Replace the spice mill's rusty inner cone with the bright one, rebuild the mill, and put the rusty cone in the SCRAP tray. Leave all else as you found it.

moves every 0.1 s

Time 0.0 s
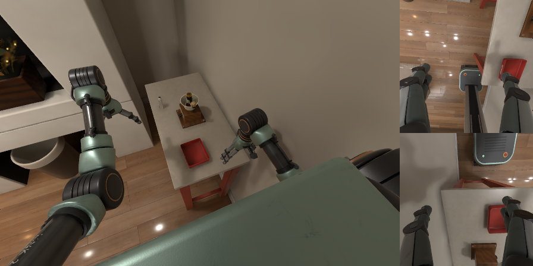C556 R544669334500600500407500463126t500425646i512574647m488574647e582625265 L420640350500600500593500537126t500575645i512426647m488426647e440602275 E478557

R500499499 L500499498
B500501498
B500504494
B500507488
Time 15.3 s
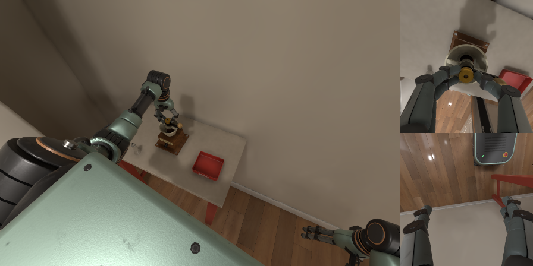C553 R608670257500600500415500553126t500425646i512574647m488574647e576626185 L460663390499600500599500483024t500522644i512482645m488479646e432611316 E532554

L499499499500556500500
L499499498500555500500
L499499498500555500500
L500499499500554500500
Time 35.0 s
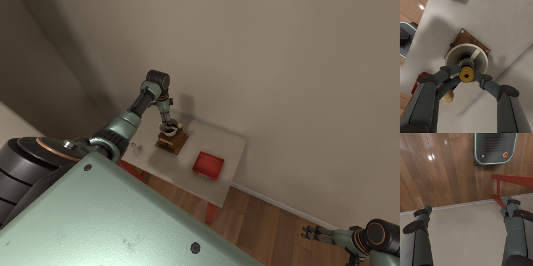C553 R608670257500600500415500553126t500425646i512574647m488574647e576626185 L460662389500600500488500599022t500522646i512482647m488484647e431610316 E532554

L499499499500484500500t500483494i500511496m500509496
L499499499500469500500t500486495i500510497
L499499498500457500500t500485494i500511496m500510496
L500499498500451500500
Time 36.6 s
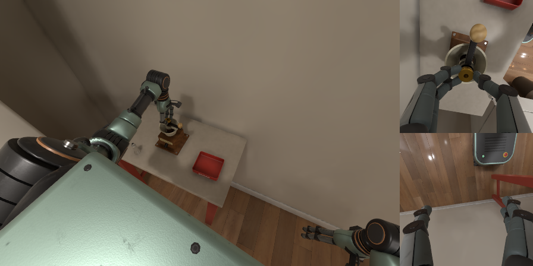C553 R608670257500600500415500553126t500425646i512574647m488574647e576626186 L460662390500600500486500401017t500519645i512483646m488485646e431610316 E532554

L501499499500447500500
L501499499500448500500t500483493i500514495m500512495
L501498499501446500500t500481492m500513495
L501499500501447500500t500480491i500515494
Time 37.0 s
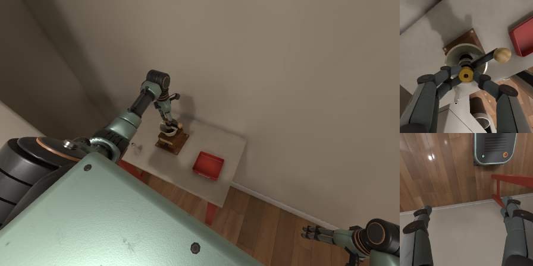C553 R608670257500600500415500553126t500425646i512574647m488574647e576626186 L460662389500600500560500420018t500519645i512483646m488485646e431610316 E532554

L501499500501446500500
L500498500500447500500
L500499500500447500500
L500499500500448500500t500483493i500514495m500512495
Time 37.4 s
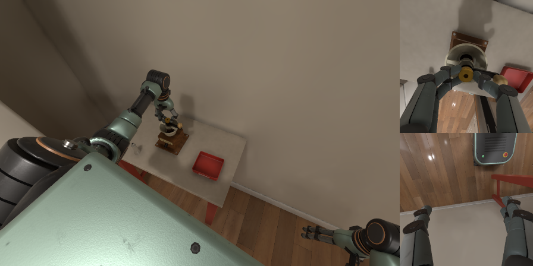C553 R608670257500600500415500553126t500425646i512574647m488574647e576626186 L460662389500600499599500487017t500519645i512483646m488485646e431610316 E532554

L500499500501446500500t500485494i500512496m500510496
L499499500501447500500t500483493i500513495m500512495
L499499499500446500500t500482493i500514495
L499498499500450500500t500480492i500516494m500514495
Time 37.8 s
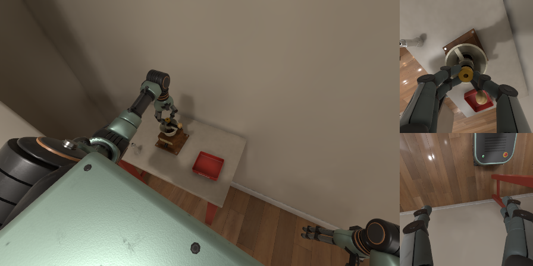C553 R608670257500600500415500553126t500425646i512574647m488574647e576626186 L460662389500600500579500561018t500519645i512483646m488485646e431610316 E532554

L499497499500462500500
L499495499500475500500
L499495499500488500500m500514494
hold
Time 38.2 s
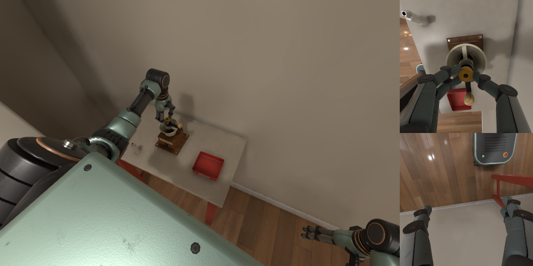C553 R608670257500600500415500553126t500425646i512574647m488574647e576626185 L460661389500600500556500583017t500519645i512483646m488485646e431610316 E532554

hold
Lt500483493i500514495m500512496
Lt500487495i500511496m500509497
hold
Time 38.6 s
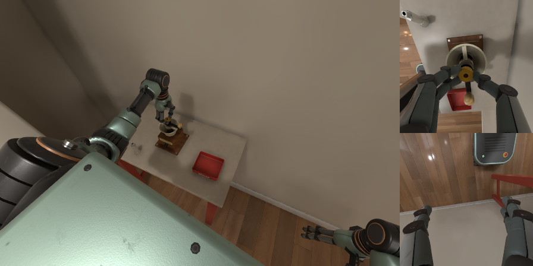C553 R608670257500600500415500553126t500425646i512574647m488574647e576625185 L460661389500600500556500583018t500519645i512483646m488485646e431610316 E532554

hold
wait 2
L499493498500501500500t500488495i500510496m500508497
L497488496500504500500t500489496i500509497m500507497
L493489490501510500500t500490497
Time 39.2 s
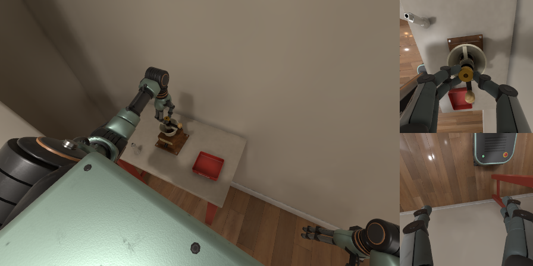C553 R608670257500600500415500553126t500425646i512574647m488574647e576625185 L460659389500600500558500582018t500519645i512483646m488485646e429609316 E532554

L489494484500516500500t500491497i500508497m500506498
L486500481500518500500
L486505482500519500500
L488508483500519500500t500491497m500505498
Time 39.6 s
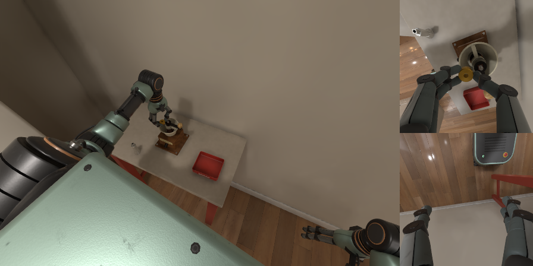C553 R608670257500600500415500553126t500425646i512574647m488574647e576626185 L455659382500600500577500564019t500520645i512483646m488484646e420609311 E532554

L490509485500519500500
L491510486499518500500t500492497i500507498
L491511487499518500500
L491511488500518500500
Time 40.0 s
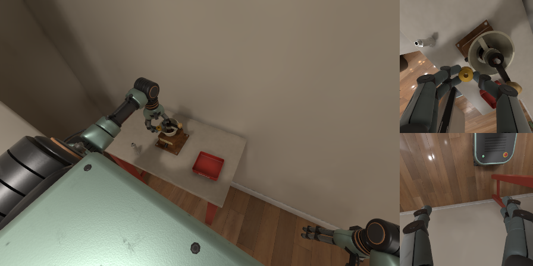C553 R608670257500600500415500553126t500425646i512574647m488574647e576626185 L450664377500600499592501540019t500520645i512483646m488484646e413608307 E532554

L491510487500519500500
L492510487500519499500
L491511488500519500500
L492512489500518500500
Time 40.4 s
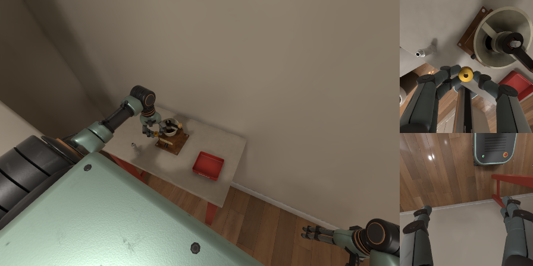C553 R608670257500600500415500553126t500425646i512574647m488574647e576626186 L447669372500600500599500512019t500520645i512483646m488484646e408607303 E532554

L493511490500518500500
L493511489500518500500
L493511489500519500500
L492512490500519500500
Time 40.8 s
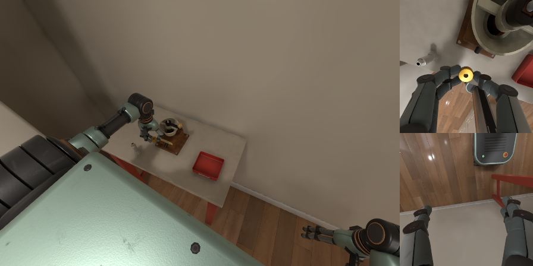C553 R608670257500600500415500553126t500425646i512574647m488574647e576626186 L444674368500600500599500484019t500520645i512483646m488484646e404606299 E532554

L492512490500518500500
L493512490501518499500
L493513489501519500500
L494513490500519500500
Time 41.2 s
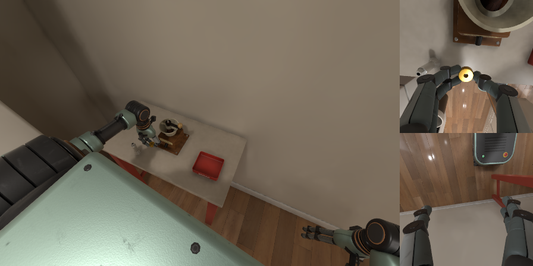C553 R608670257500600500415500553126t500425646i512574647m488574647e576626186 L440680364500600500590500457019t500520645i512483646m488484646e402606296 E532554

L494513490500518500500
L493514490500518500500
L493515490500519500500
L494515491500519500500
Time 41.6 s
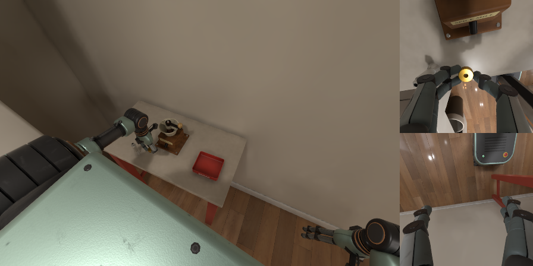C553 R608670257500600500415500553126t500425646i512574647m488574647e576626186 L437687360500600500575500434019t500520645i512483646m488484646e401607292 E532554

L494516491500518500500
L495517492500518500500
L495518492500519500500
L496520493500519500500
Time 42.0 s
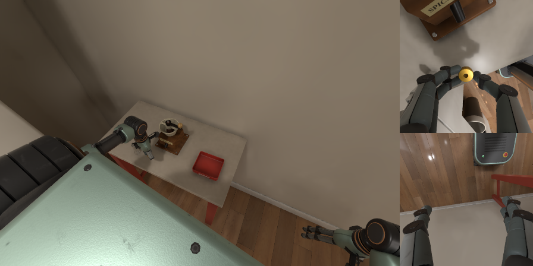C553 R608670257500600500415500553126t500425646i512574647m488574647e576626186 L435695357500600500554500416019t500520645i512483646m488484646e403609289 E532554

L497521494500517500500
L498521497501514500500
L499519498501511500500
L500516499
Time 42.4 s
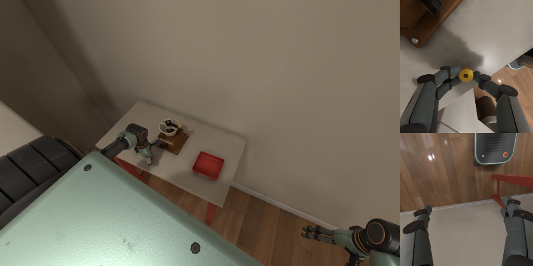C553 R608670257500600500415500553126t500425646i512574647m488574647e576626186 L434704356500600500534500406019t500520645i512483646m488484646e407614288 E532554

L500510499
L500505499500500500500
hold
hold
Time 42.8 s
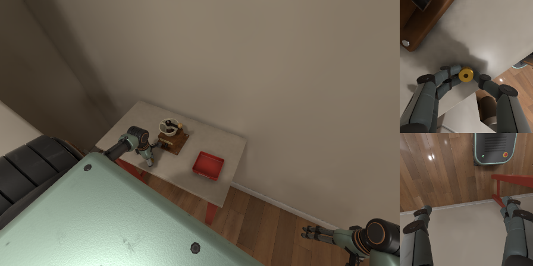C553 R608670257500600500415500553126t500425646i512574647m488574647e576626186 L434708356500600500533500405019t500520645i512483646m488484646e410615288 E532554

L500499499500501500500t500494498i500506498m500504499
Lt500498500i500502500m500501500
L500499499500501500500t500501500i500499500m500499500
L499498499500502500500t500502500i500498500m500498500
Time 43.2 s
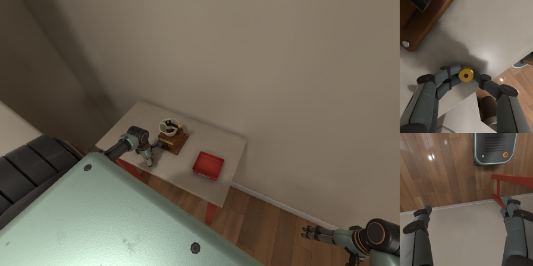C553 R608670257500600500415500553126t500425646i512574647m488574647e576626186 L434707356500600500531500405021t500521646i512482647m488483646e410615288 E532554

L499494499t500503500i500497500m500497500
L500488500t500504500i500496500m500496500
L501476501500502500500t500505500i500494500m500493500
L502466502500505500500t500503500
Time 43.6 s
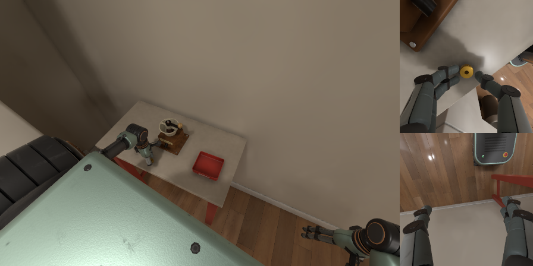C553 R608670257500600500415500553126t500425646i512574647m488574647e576626186 L434704356500600500530500405028t500524646i512479647m488480646e406613288 E532554

L506459507500509500500
L511456514500512500500
L515455519500514500500
L518455522500515500500
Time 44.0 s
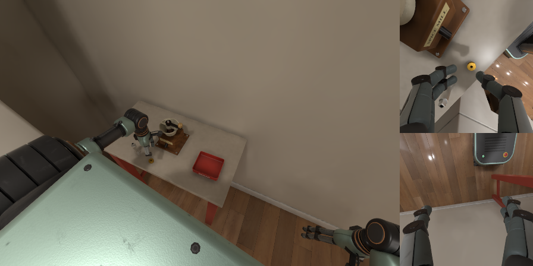C553 R608670257500600500415500553126t500425646i512574647m488574647e576626186 L439684362500600500512500401034t500526646i512475647m488475646e401606294 E532554

L519459523500515500500
L520460525500516500500
L521461527500516500500
L522463528500515500500
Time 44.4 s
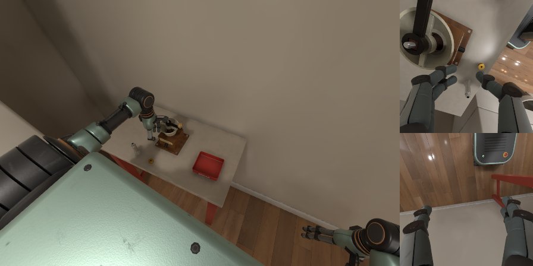C553 R608670257500600500415500553126t500425646i512574647m488574647e576626186 L447667373500600500489500401034t500526646i512474647m488475646e408606303 E532554

L524467530500514500500
L525474531500513500500
L522488527500510500500
L517501522500508500500
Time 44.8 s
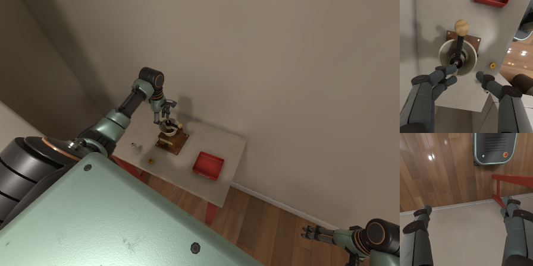C553 R608670257500600500415500553126t500425646i512574647m488574647e576626186 L456656384500600500472500404034t500526646i512474647m488475646e424609314 E532554

L510516512501505500500
L504524504501503500500
L500522499
L499514499
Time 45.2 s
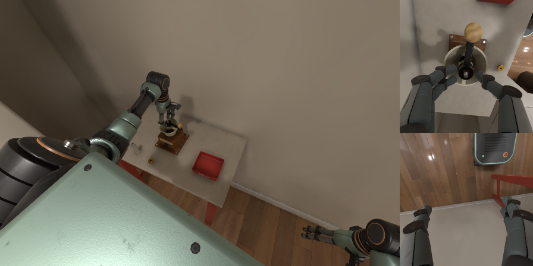C553 R608670257500600500415500553126t500425646i512574647m488574647e576625185 L460664389500600499465499406034t500526646i512474647m488475646e431611315 E532554

L499507499
hold
hold
L500499498
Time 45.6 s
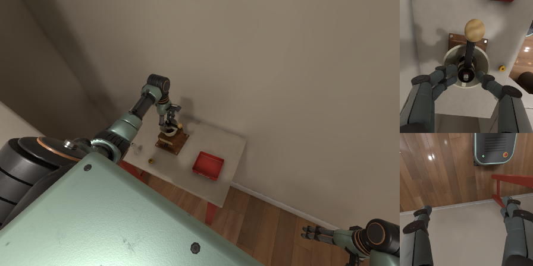C553 R608670257500600500415500553126t500425646i512574647m488574647e576626185 L460667389500600500465500406034t500526646i512474647m488475646e432611315 E532554

L500499498t500495500i500505500m500504500
hold
Lt500494500i500505500m500504500
Lt500495500i500505500m500504500
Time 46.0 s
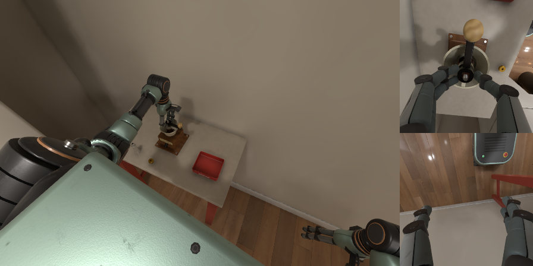C553 R608670257500600500415500553126t500425646i512574647m488574647e576626185 L460667389500600500465500406025t500521646i512479647m488479646e432611315 E532554

Lt500494500i500505500m500504500
Lt500500499i500506500m500504501
Lt500495498i500504499m500502499
Lt500486495i500509496m500508497
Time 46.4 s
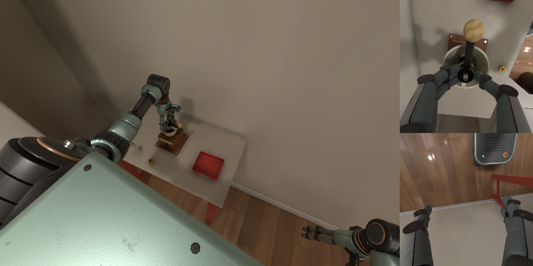C553 R608670257500600500415500553126t500425646i512574647m488574647e576626185 L460667389500600500466500406022t500521646i512482647m488481647e432611315 E532554

Lt500478491i500514494m500513494
Lt500477490i500516493m500515494
L500498499i500516494m500516494
L500493499
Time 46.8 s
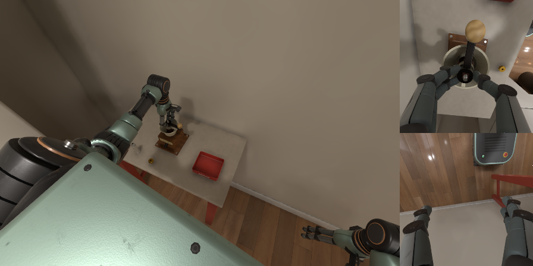C553 R608670257500600500415500553126t500425646i512574647m488574647e576626185 L460667389500600500466500406019t500518645i512482646m488481646e432611315 E532554

L500487499i500516494
L500480499
L502476498
L511481496
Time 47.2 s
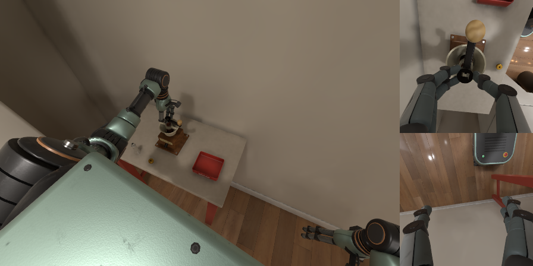C553 R608670257500600500415500553126t500425646i512574647m488574647e576626185 L461659389500600500466500406019t500518645i512482646m488481646e430610316 E532554

L522491493
L532506491
L537520489
L536531489
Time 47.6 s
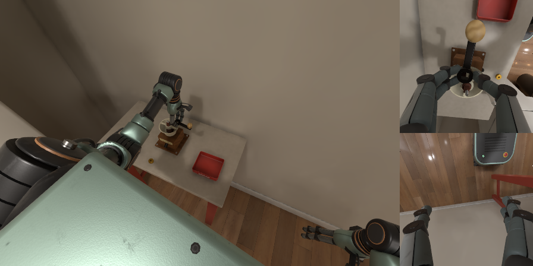C553 R608670257500600500415500553126t500425646i512574647m488574647e576626185 L475664385500600500465500406019t500518645i512482646m488481646e440614314 E532554

L532536490
L526540492
L521544493
L516546495
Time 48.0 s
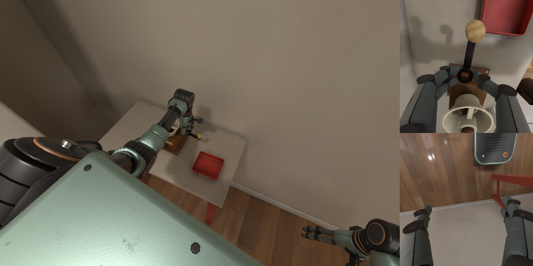C553 R608670257500600500415500553126t500425646i512574647m488574647e576626185 L485683382500600499465500406019t500518645i512482646m488481646e452618310 E532554

L512547496
L508545496
L504540498
L501532498
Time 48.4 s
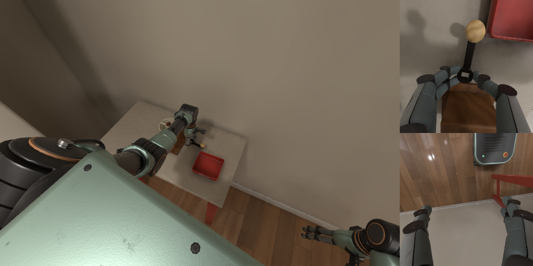C553 R608670257500600500415500553126t500425646i512574647m488574647e575626185 L488702381500600499465499406019t500518645i512482646m488481646e460616312 E532554

L500520499
L499513499
L499508499
L500503499
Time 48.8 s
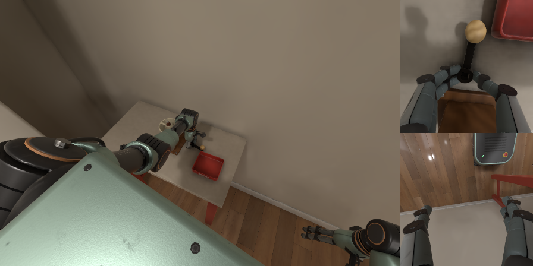C553 R608670257500600500415500553126t500425646i512574647m488574647e576625185 L489708381500600500465500406019t500518645i512482646m488481646e463614314 E532554

hold
hold
hold
L499500499500501500500t500489496i500508497m500508497
Lt500500499i500501500m500501500
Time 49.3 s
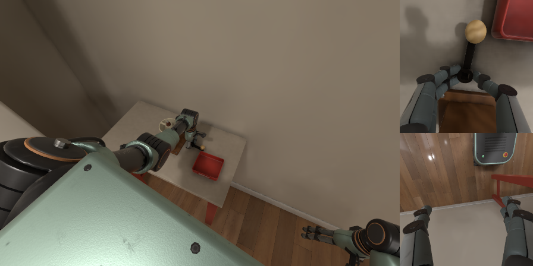C553 R608670257500600500415500553126t500425646i512574647m488574647e576626185 L489708382500600500465500406020t500519645i512482646m488481646e463614315 E532554

L499500499500501500500t500501500i500499500m500499500
L499499499500502500500t500502500i500497500m500498500
L499495499t500503500i500496500m500496500
L499488499t500508500i500491500m500492500
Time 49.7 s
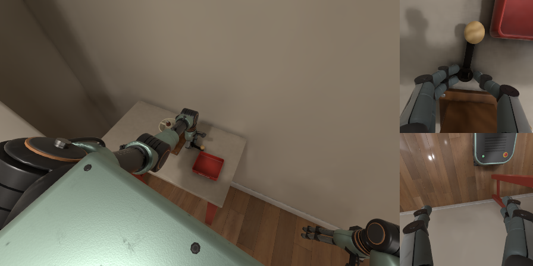C553 R608670257500600500415500553126t500425646i512574647m488574647e575625185 L489707381500600500463500407027t500522645i512479647m488478646e463614314 E532554

L498476499t500508500i500492500m500492500
L498464499m500495500
L495457500500501500500
L492452501500502500500
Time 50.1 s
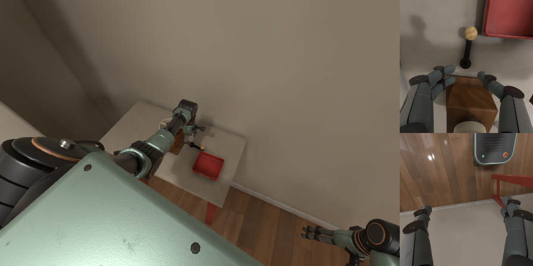C553 R608670257500600500415500553126t500425646i512574647m488574647e576626185 L487691382500600500462500408041t500529645i512472647m488471646e457618310 E532554

L488450502500502500500
L484451504
L478454505500502500500
L473455507
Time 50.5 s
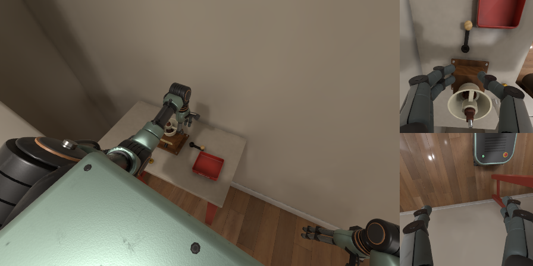C553 R608670257500600500415500553126t500425646i512574647m488574647e575625185 L480670384500600501459501409041t500529645i512471647m488471646e447617311 E532554

L468460507499502500500
L464465509
L464477509499501500500
L466488508500501500500
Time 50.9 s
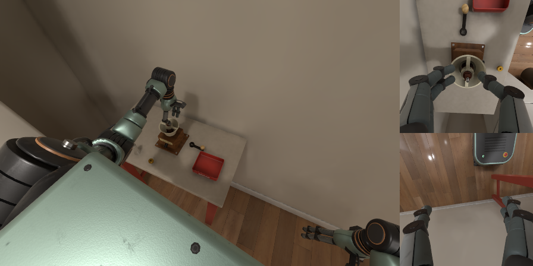C553 R608670257500600500415500553126t500425646i512574647m488574647e576626185 L465658388500600500458500409041t500529645i512471647m488471646e434612316 E532554

L477505504500501500500
L487516502
L496525500
L499529499
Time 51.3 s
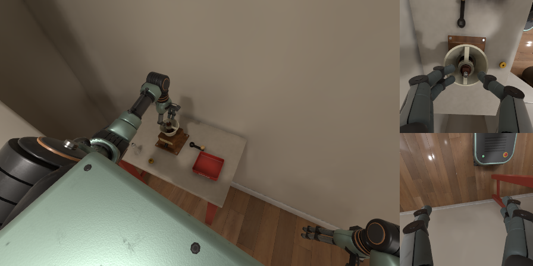C553 R608670257500600500415500553126t500425646i512574647m488574647e576626185 L460666389500600500457500410041t500529645i512471647m488471646e431611315 E532554

L500524499
L500516499
L500506499
hold
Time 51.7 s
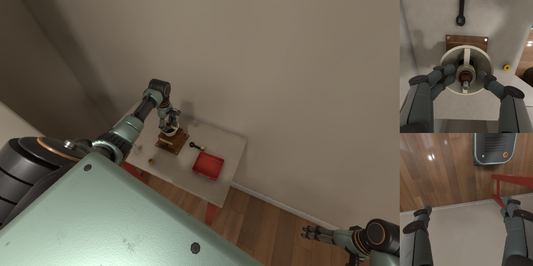C553 R608670257500600500415500553126t500425646i512574647m488574647e576626185 L460672389500600500457500410041t500529645i512471647m488471646e433612314 E532554

hold
L500499499t500496500i500504500m500504500
Lt500495500i500505500m500505500
Lt500495500i500505500
Lt500495500i500505500m500505500
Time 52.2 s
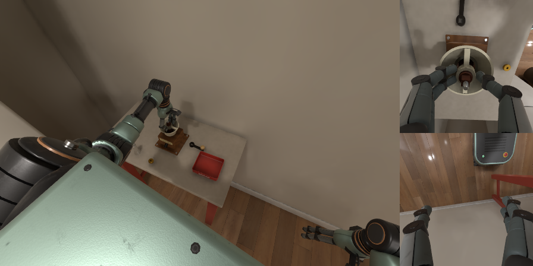C553 R608670257500600500415500553126t500425646i512574647m488574647e576626185 L460672389500600500457500410034t500526645i512475647m488475646e433612314 E532554

Lt500501500i500505500m500505500
Lt500501500i500502500m500501500
Lt500491497i500505498m500505498
Lt500482494i500510497m500510497
Lt500476491i500515495m500515495
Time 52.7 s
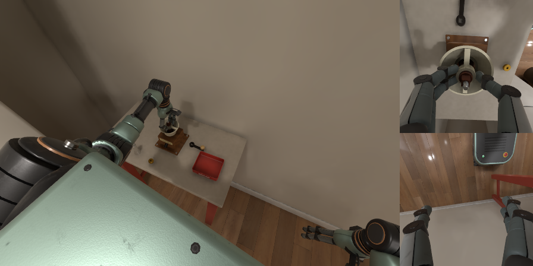C553 R608670257500600500415500553126t500425646i512574647m488574647e576626185 L460672389500600500457500410029t500524645i512478646m488478646e433612314 E532554

L500493499t500479492i500515495
L500486499t500479492i500516495m500516495
L499475499
L499466499
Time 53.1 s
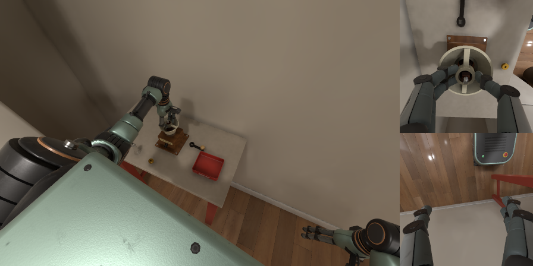C553 R608670257500600500415500553126t500425646i512574647m488574647e576626185 L460669389500600500457500410027t500522645i512478646m488478646e432611314 E532554

L500461499
L500460498
L500461497
L500464495
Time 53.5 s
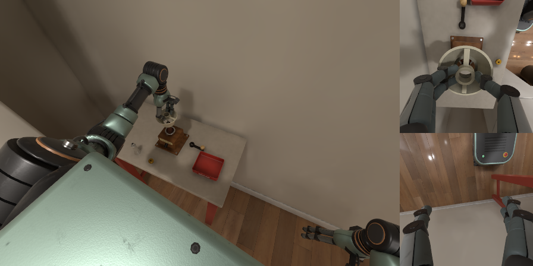C553 R608670257500600500415500553126t500425646i512574647m488574647e576626185 L460651389500600500457500410027t500522645i512478646m488478646e428608317 E532554

L501476486
L502489476
L503508467
L502522462
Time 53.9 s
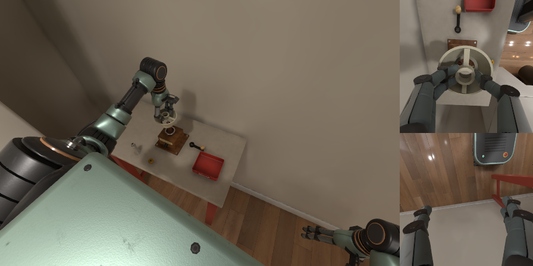C553 R608670257500600500415500553126t500425646i512574647m488574647e576625185 L461647380500600500457500410027t500522645i512478646m488478646e421608313 E532554

L503533461
L503538463
L503540467
L503543468
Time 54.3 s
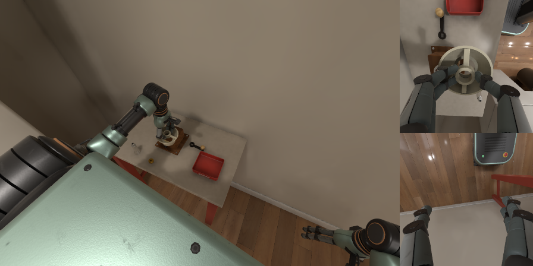C553 R608670257500600500415500553126t500425646i512574647m488574647e576626186 L462661367500600500457500410027t500522645i512478646m488478646e416614300 E532554

L503544470
L502544473
L501545478
L501542485
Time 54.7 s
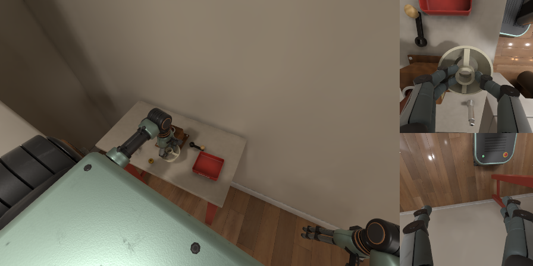C553 R608670257500600500415500553126t500425646i512574647m488574647e576626186 L463683354500600500457500410027t500522645i512478646m488478646e419621288 E532554

L501534491
L500524497
L500515500
L500509499
